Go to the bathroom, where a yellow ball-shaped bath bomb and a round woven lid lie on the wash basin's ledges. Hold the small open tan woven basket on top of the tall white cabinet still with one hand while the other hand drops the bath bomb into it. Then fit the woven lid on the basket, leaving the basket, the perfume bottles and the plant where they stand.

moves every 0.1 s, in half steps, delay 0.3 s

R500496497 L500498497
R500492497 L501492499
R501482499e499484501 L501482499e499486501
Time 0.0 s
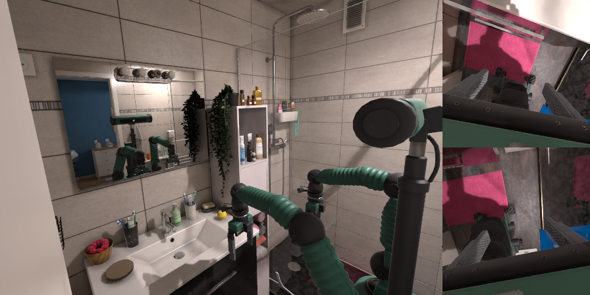C510 R608648473500600500568500573110e647567407 L516648441500600500568500573110e557581374

R501466499e499466501 L501466499e500468500
R500452497e499456501 L500452497e500456500
R500444497e500456500 L501444496e499456501
R501444499e500456500 L500444497e499458501
R501450499e499456501 L500450497e499458501
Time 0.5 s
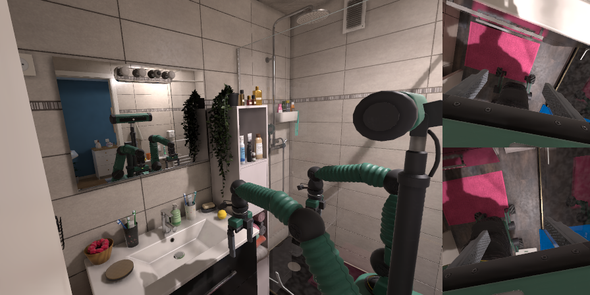C510 R608642473500600500568500573110e647562407 L516642441500600500568500573110e557575374

R500454497e499456501 L501454499e499458501
R500456497e500456503 L501456499e499458501
R500454497e501456501 L500454497e499458501
R503454497e499456501 L500454497e499458501
R501454499e499456501 L501454499e500458500
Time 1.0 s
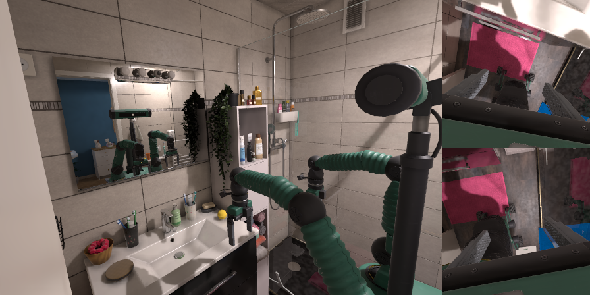C510 R608629474500600500568500573110e647550407 L516630441500600500568500573110e557564374

R500462497e499456501 L501462499e500458500
R500476497e499464504 L500476497e500466500
L500490497
hold
hold
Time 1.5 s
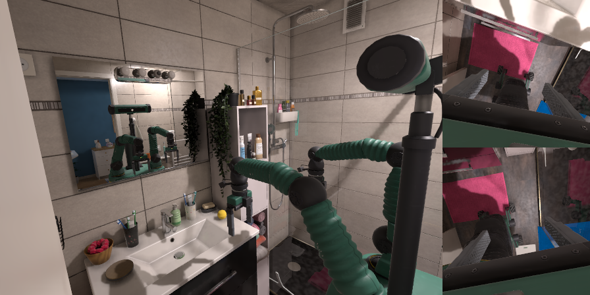C510 R608620473500600500568500573110e647539407 L516620441500600500568500573110e557553374

hold
hold
hold
B506499500
B516497500
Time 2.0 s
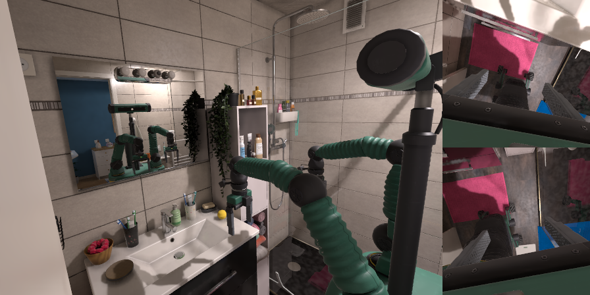C510 R608620473500600500568500573110e647539407 L516620441500600500568500573110e557553374

B528495500
B539493500
B548491500
B555490500
B561489500
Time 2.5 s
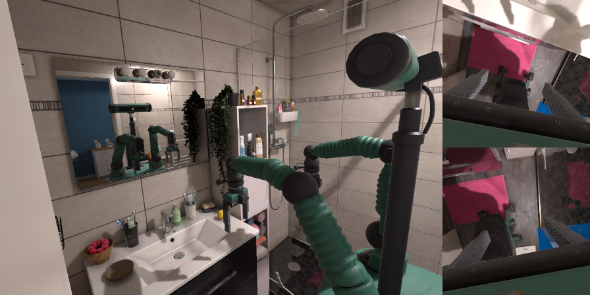C510 R601620482500600500568500573110e640539416 L509620449500600500568500573110e550553383

B563489500
B562489500
B559490500
B553491500
B545492500
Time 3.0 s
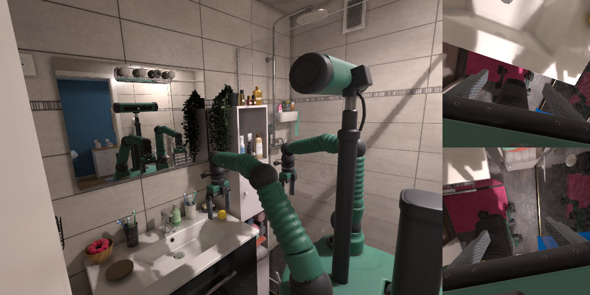C510 R581620509500600500568500573110e620539443 L489620477500600499568500573110e530553410

B535493500
B524495500
B512498500
hold
hold
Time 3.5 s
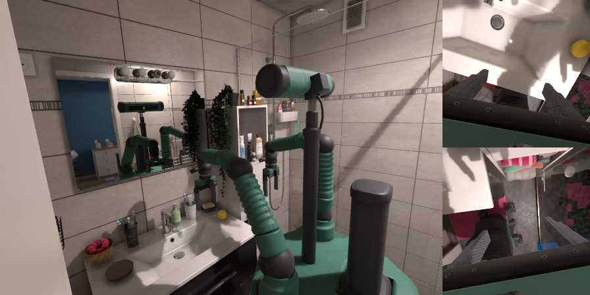C510 R567620528500600499568500573110e607539460 L475620495500600499568500573110e516553427

hold
hold
hold
hold
hold
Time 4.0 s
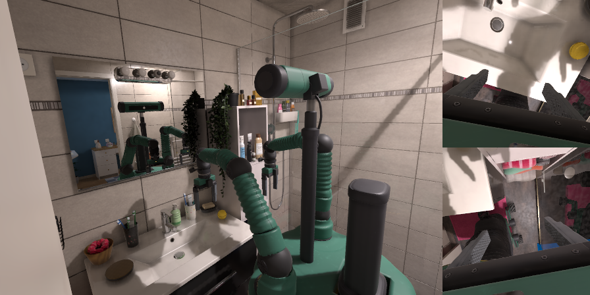C510 R567620527500600500568500573110e606539461 L475620495500600500568500573110e516553428

hold
hold
hold
R458508487512504511497 L491462492512502511490
R415520475522508520494 L482424487522504520480
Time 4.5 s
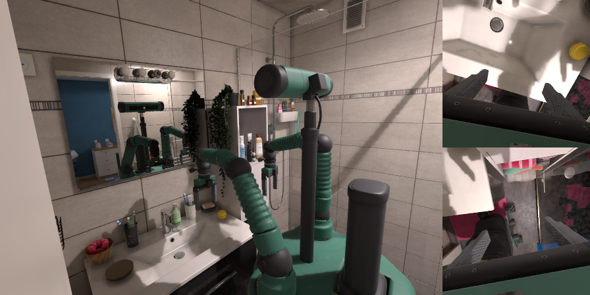C510 R567620528500600500568500573110e606539461 L475620495500600500568500573110e516553428

R395522465528510525500 L480402480530506524500
R392522465528508525500 L480404480530506524490
R392524473528508525500 L476406484528506525500
R396526482526508525500 L475406486528506525490
R403528491523506523494 L478406486528504525500
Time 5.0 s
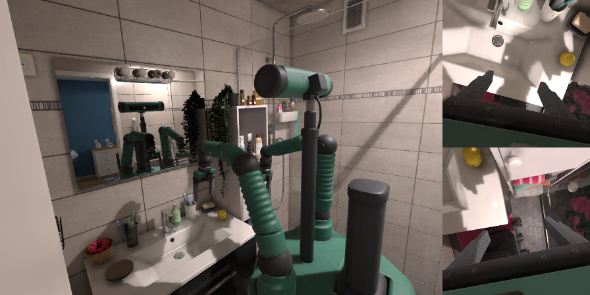C510 R548625522486597517573498569110e609540455 L472603492485597518571498571080e523544414

R409530502520506520500 L481404486528504525490
R414532515515504516500 L481402486527506524500
R421536526512502513500 L481402486527506524490
R427542540509502511500 L479404487528506525500
R432544549 L482404487528506525491
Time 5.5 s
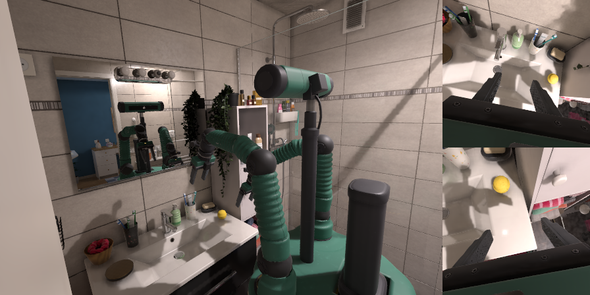C510 R523633521472589536577499564098e603539460 L466579489465584542575498566060e533540398

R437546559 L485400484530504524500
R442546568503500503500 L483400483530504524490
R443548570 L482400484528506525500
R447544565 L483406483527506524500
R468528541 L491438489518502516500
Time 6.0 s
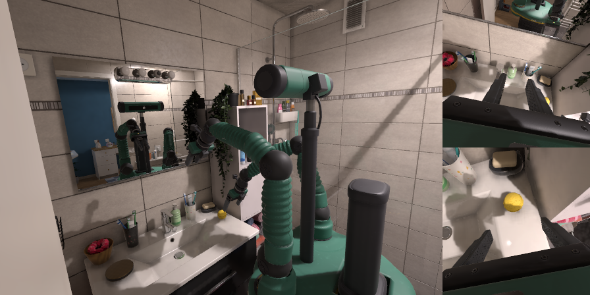C510 R505646535468586539578500563098e587544482 L461554485451561563578498562030e541539386

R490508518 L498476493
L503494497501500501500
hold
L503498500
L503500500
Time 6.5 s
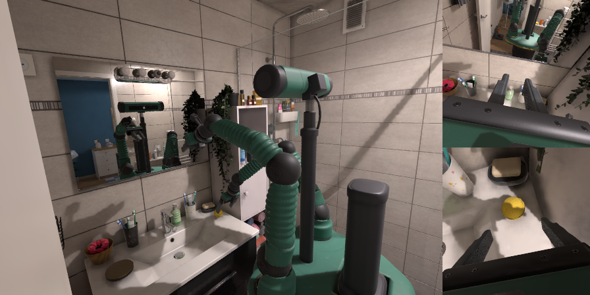C510 R498652544468586540578500563098e579549491 L458541483447547570580500560030e544540382

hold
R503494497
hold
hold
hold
